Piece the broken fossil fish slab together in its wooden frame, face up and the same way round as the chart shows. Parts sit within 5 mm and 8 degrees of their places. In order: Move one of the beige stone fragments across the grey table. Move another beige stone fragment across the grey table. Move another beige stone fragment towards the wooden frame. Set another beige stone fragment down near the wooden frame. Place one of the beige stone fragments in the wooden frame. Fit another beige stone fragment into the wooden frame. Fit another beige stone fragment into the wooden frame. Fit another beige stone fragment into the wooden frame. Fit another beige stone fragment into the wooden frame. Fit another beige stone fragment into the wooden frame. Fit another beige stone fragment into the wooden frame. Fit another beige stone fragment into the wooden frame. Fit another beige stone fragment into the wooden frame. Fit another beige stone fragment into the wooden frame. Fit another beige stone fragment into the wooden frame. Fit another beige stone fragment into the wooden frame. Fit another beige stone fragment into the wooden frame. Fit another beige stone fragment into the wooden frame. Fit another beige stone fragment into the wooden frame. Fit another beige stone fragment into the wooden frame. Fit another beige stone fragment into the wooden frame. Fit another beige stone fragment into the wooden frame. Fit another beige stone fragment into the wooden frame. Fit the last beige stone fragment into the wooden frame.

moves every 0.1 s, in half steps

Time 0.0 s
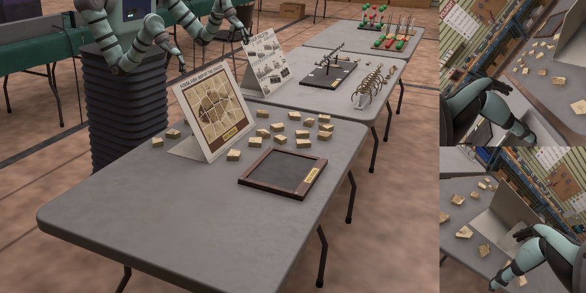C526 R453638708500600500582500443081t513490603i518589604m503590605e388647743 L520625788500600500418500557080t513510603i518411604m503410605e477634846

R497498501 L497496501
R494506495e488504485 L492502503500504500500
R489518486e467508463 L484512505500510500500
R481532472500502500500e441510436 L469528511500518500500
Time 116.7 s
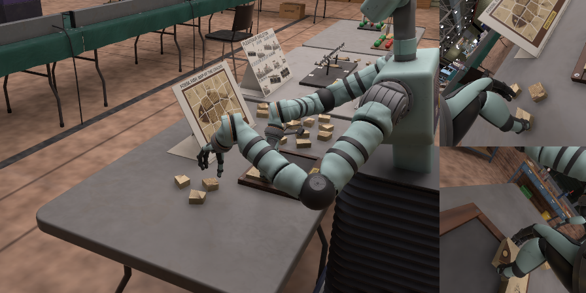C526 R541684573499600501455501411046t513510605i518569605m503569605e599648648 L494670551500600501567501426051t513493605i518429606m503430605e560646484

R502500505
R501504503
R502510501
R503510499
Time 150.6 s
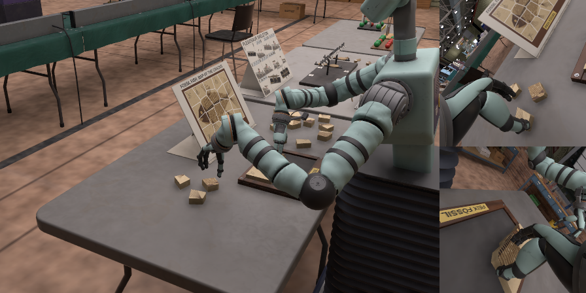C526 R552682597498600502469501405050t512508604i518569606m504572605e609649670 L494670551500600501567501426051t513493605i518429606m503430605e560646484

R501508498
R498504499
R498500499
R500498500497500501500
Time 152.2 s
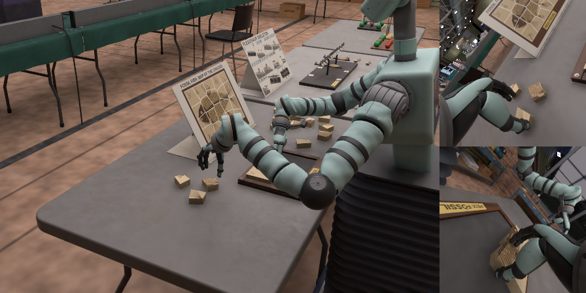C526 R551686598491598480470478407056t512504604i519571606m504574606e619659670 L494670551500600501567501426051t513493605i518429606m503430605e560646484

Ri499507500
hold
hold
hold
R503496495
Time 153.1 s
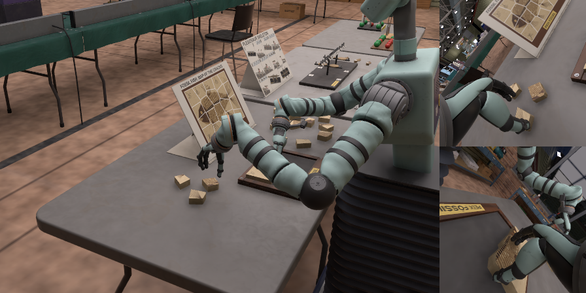C526 R551685597492598480470478407066t512500604i518578606m504578605e618658669 L494670551500600501567501426051t513493605i518429606m503430605e560646484

hold
R504498502
R504498505
hold
hold
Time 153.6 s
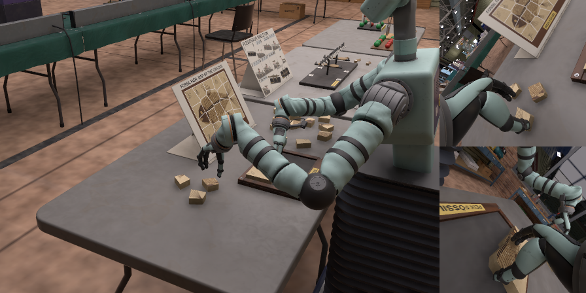C526 R551685597491598480470478407065t512500604i518578606m504578605e618659669 L494670551500600501567501426051t513493605i518429606m503430605e560646484

hold
hold
R504496502
R503496504
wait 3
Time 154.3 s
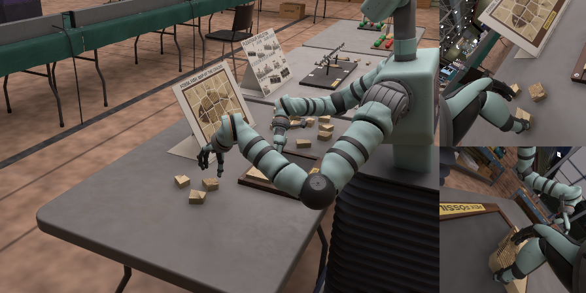C526 R551685597491598480470478407065t512500604i518578606m504578605e618658670 L494670551500600501567501426051t513493605i518429606m503430605e560646484

R504488502
R503480504500502500500
R504472518502514496500
R507468535502528492500t500504500i500499500m500498500
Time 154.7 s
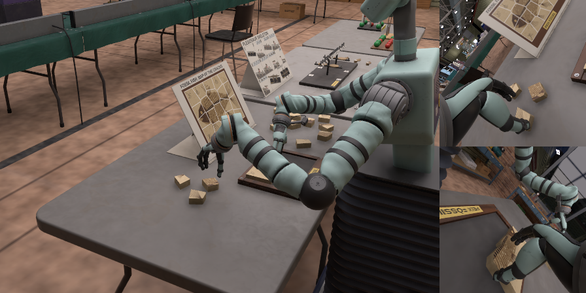C526 R551682599492598481465479409065t512500604i518578606m504578605e618657672 L494670551500600501567501426051t513493605i518429606m503430605e560646484

R511468557503540490500i500497500m500496500e525490538
R512474576506548488500t500504500e535490545
R515484584509552487500i500501500m500499500e537488546
R514492586511554488500t500508500i500497500m500498499
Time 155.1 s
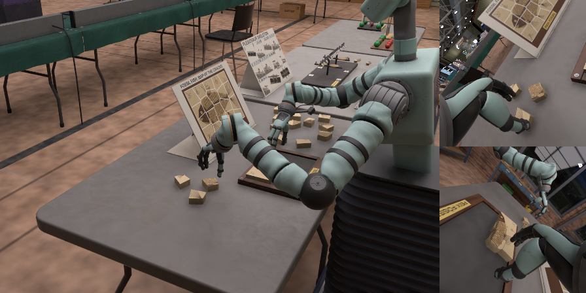C526 R553677615495599488434487426058t513504604i518575606m504575606e625654682 L494670551500600501567501426051t513493605i518429606m503430605e560646484

R513496588510554489500t500502500i500501500m500499500
R514498586512554490500t500506500i500497500m500498500
R514498586511554492500t500497500i500499499m499500500
R513496588508554493500i500499500
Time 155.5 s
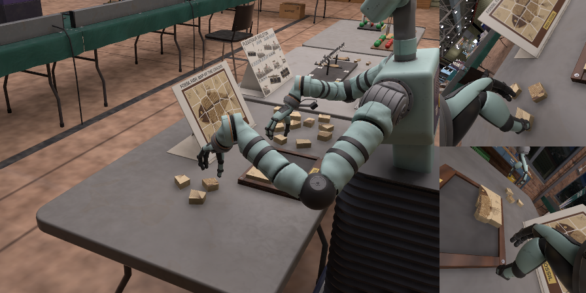C526 R556677634498600497409497458052t513509604i518574606m504573605e634651690 L494670551500600501567501426051t513493605i518429606m503430605e560646484

R515498589506554497500m500501500e537496519
R515498589505554498500e539500516
R515498589503554499500
R515498589501554498500
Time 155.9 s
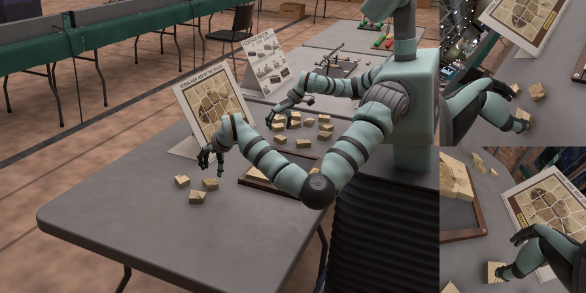C526 R558677654500600500400500499056t512506604i518574606m504574605e643650694 L494670551500600501567501426051t513493605i518429606m503430605e560646484

R515498589501554498500
R513498588502554501500
R514500591502554501500
R515498589501554498500
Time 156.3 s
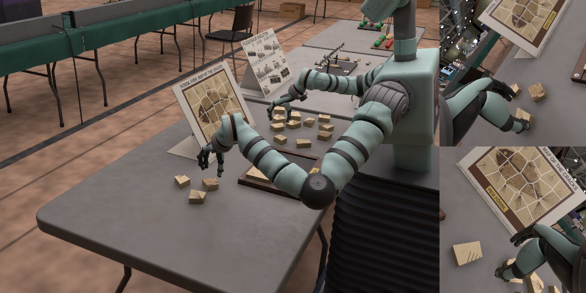C526 R561676671500600500406500534056t512506604i518574606m504574605e649648697 L494670551500600501567501426051t513493605i518429606m503430605e560646484

R515498589501554498500
R513500588501554498500
R515498589503556499500
R515498589502556501500
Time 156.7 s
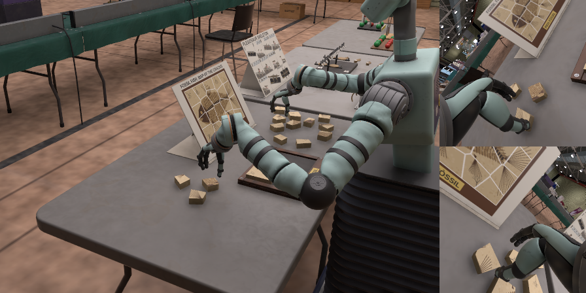C526 R564676694500600500432500573056t512506604i518574606m504574605e651647698 L494670551500600501567501426051t513493605i518429606m503430605e560646484

R513498588500554500500
R513498588501554498500
R515500589501554498500
R515502589503554499500
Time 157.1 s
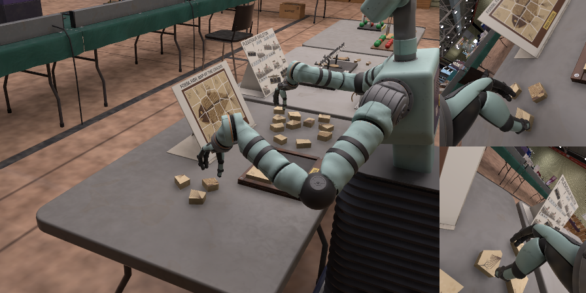C526 R566676711500600499463501593056t512506604i518574606m504574605e648646698 L494670551500600501567501426051t513493605i518429606m503430605e560646484

R513508588503554499500
R513514583500554500500
R512520572500554500500
R509522556500552500500
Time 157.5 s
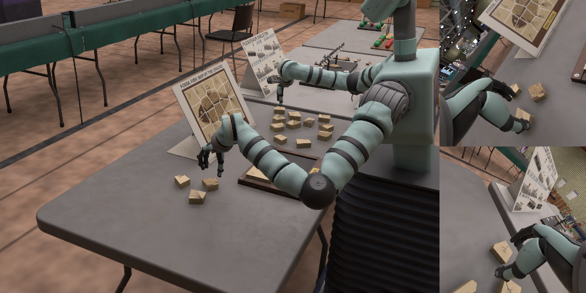C526 R569680732500600499509501600056t512505604i518574606m504574605e641645697 L494670551500600500567501426051t513493605i518429606m503430605e560646484

R506518532501540498500
R502512513503526499500
R502504501502512501500
R504500497500504500500
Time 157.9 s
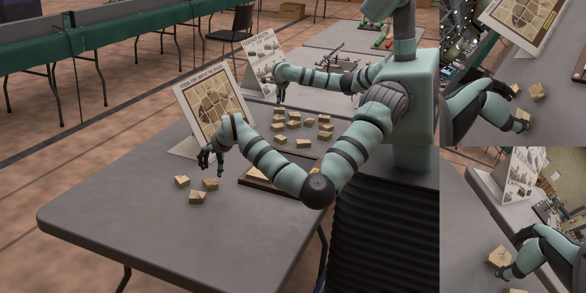C526 R570683737500600500530500595056t512505604i518574606m504574605e635646695 L494670551500600500567501426051t513493605i518429606m503430605e560646484

hold
R501498498
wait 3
R501496498
hold
hold
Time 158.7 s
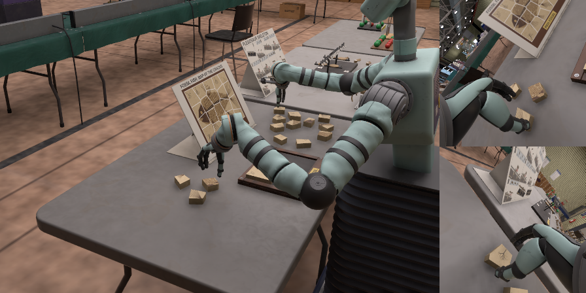C526 R570683737500600500531500595056t512505604i518574606m504574605e635646694 L494670551500600501567501426051t513493605i518429606m503430605e560646484

R503512499
R503524499
R504528500
R504524500t500503500i500499500m500497500
